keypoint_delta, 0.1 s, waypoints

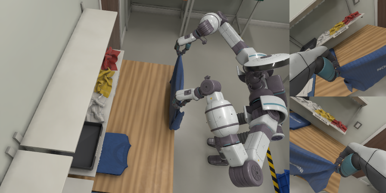R 337 1078 1178, 0 100 0, -99 0 11, 0, tips 21 53 152, 30 71 155, 6 64 152. L 287 1078 724, 0 100 0, 99 0 -11, 0, tips 22 -52 152, 29 -71 155, 6 -66 153. Base. Camera 2194, 5 81 58, 100 -7 0

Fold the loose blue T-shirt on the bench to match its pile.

R455540509497499499497499500t502512496i499487496m500500500 L451541499499499500499499500t502482493i500517493m500505498 B500500500
